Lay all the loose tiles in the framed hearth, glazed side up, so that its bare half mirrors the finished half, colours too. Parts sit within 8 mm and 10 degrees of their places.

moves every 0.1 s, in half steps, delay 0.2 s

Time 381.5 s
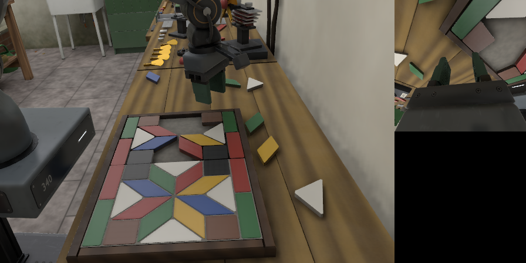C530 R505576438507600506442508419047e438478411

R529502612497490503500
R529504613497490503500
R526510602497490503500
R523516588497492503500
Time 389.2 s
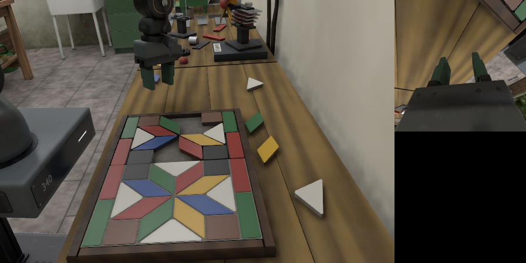C530 R471577456496600494426493433047e423472417

R479502603504504495500
R480504601506504496500
R481510591506504496500
R485516580506504496500
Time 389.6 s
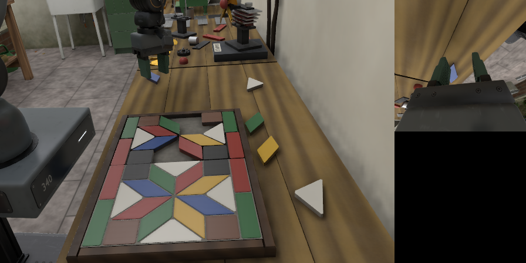C530 R466577478498600497424496435047e423476427

R489516564505504498500
R491516545503504497500
R496510524503502499500
hold
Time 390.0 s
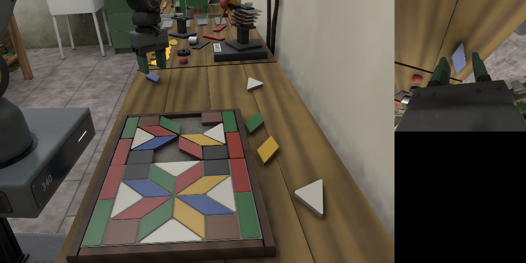C530 R463580494501600500422500438047e424482437

hold
hold
R500510500
R500522500500502500488
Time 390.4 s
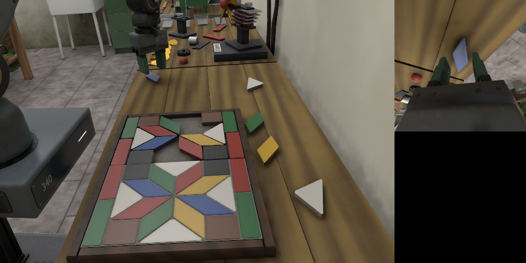C530 R462581495501600500422501438047e424482437

R500526500
R500522500
R498514499
hold
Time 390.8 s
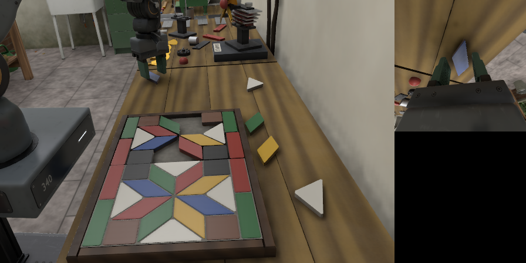C530 R462585495501600500421501439043e425484439

R500500500
R502498501500500500489
hold
hold
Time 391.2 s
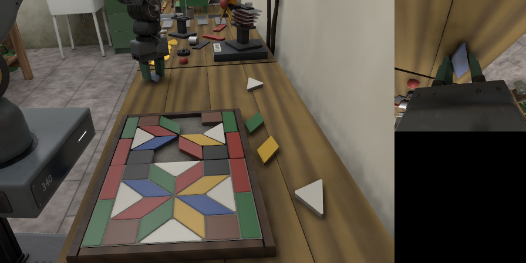C530 R462586495501600500421501439031e425484439

hold
R500496500500500500493
R500480500
R501462498500502500504
R505448485501510498500
R513448468499520497500
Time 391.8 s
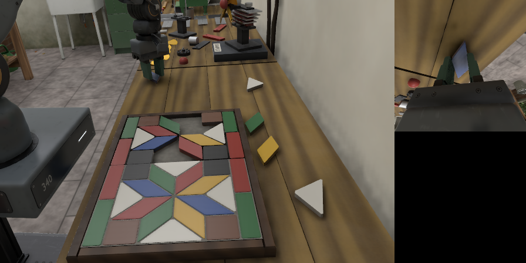C530 R462585495501600500421501439030e425484439

R520464448499530497500
R525486433496536499500
R529498421497538497500
R533498416499538497500
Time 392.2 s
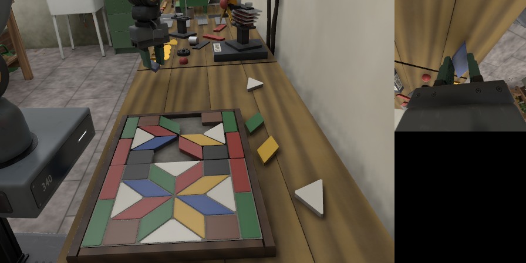C530 R465575489502600500414502449030e423478432

R535498410499538497500
R535500410497538497500
R532500412498538495500
R532498412499538496500
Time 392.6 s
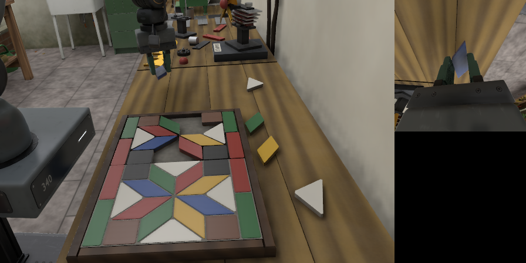C530 R472575472503600498403503475030e423475424

R535498410499538496500
R534498412498538495500
R534498412498538495500
R534498412499538496500
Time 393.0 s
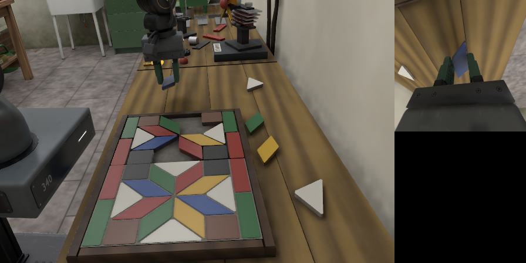C530 R480575451506600496400506506030e424471414

R534500412499538496500
R534500412500538494500
R534498412500538494500
R534500414500538494500
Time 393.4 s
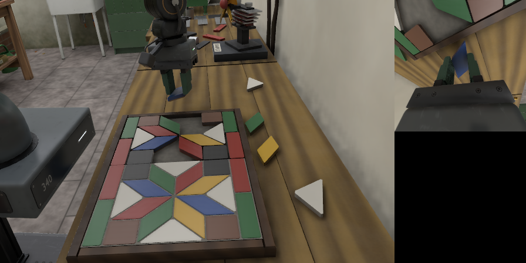C530 R487575433507600494406509533030e425471408

R531510422500538494500
R526518431500538494500
R521520446499532496500
R516516461499524496500
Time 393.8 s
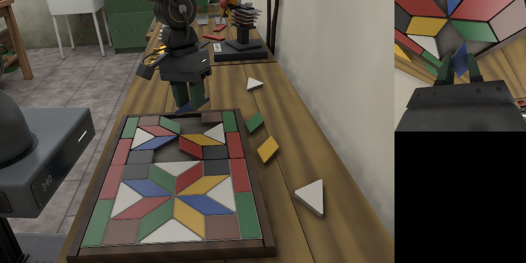C530 R494576415510599492419512558030e428471403

R509508480499514497500
hold
hold
hold
